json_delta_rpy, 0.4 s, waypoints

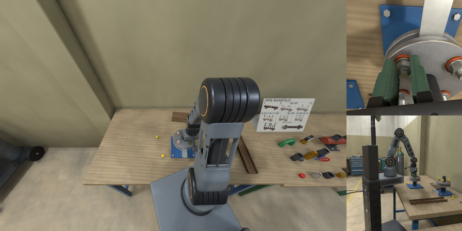R 321 -91 970, 0 1 -100, 13 99 1, 18. Base. Head -21 48. Camera 14 139 1610, 63 -24 -74, -36 -93 0

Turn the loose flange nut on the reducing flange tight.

{"arm": {"position": {"x": 0.0, "y": 0.0, "z": -0.1}, "rotation": {"roll": 0.0, "pitch": 0.0, "yaw": 4.9}, "grip": 0.35}}
